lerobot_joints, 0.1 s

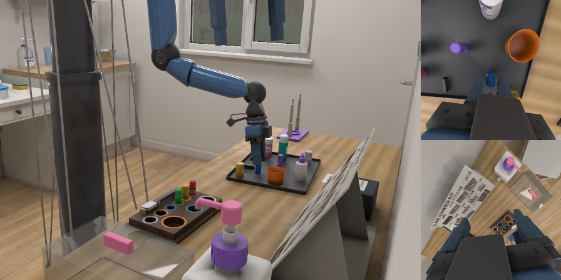R joints -11 60 58 0 -109 33, 731 -84 484, 15 3 -99, -36 -93 -8, 94. L joints 32 -3 82 2 -70 -12, 385 395 55, 14 5 -99, 34 -94 0, 30. Torso joints 845. Base. Camera 1193 -606 517, -69 66 -30, 68 73 4
{"right_j1.pos": -11.4, "right_j2.pos": 59.9, "right_j3.pos": 58.0, "right_j4.pos": 0.1, "right_j5.pos": -109.0, "right_j6.pos": 32.9, "right_grip.pos": 100, "left_j1.pos": 31.5, "left_j2.pos": -3.1, "left_j3.pos": 81.8, "left_j4.pos": 1.8, "left_j5.pos": -70.5, "left_j6.pos": -12.0, "left_grip.pos": 31, "t1.pos": 845.0, "forward.pos": 0.0, "left.pos": 0.0, "turn_left.pos": 0.0}

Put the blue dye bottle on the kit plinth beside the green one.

{"right_j1.pos": -11.4, "right_j2.pos": 59.9, "right_j3.pos": 57.9, "right_j4.pos": 0.1, "right_j5.pos": -109.0, "right_j6.pos": 32.9, "right_grip.pos": 100, "left_j1.pos": 31.6, "left_j2.pos": -3.1, "left_j3.pos": 81.9, "left_j4.pos": 1.8, "left_j5.pos": -70.5, "left_j6.pos": -12.1, "left_grip.pos": 13, "t1.pos": 845.0, "forward.pos": 0.1, "left.pos": 0.1, "turn_left.pos": 0.0}
